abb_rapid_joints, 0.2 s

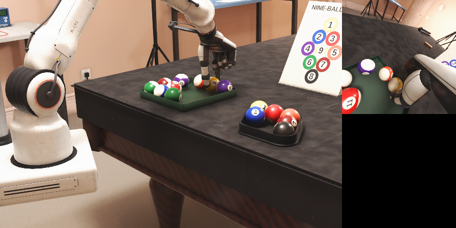R joints -30 33 84 11 33 -38, 665 413 54, -1 0 -100, 71 70 -1, 39, tips 21 24 177, 21 108 178, 9 62 105, -14 57 94, -30 56 84. Torso joints 405. Camera 96 -1301 534, 22 92 -32, 97 -25 -5
MoveAbsJ [-29.8,32.9,84.4,11.2,33.0,-37.5], vmax, fine, tool0;
g_MoveTo 39.4;
Set_thumb [21.3,24.3,176.8];
Set_index [21.1,108.5,177.9];
Set_middle [9.1,61.5,105.1];
Set_ring [-14.0,57.3,93.8];
Set_little [-30.0,55.5,84.5];
Set_torso [405.2];

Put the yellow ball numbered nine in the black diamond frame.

MoveAbsJ [-29.8,33.1,84.7,11.7,32.4,-37.8], vmax, fine, tool0;
g_MoveTo 39.9;
Set_thumb [21.9,23.9,176.8];
Set_index [21.1,107.9,177.9];
Set_middle [8.8,61.9,104.7];
Set_ring [-14.1,57.2,93.5];
Set_little [-29.6,55.6,84.6];
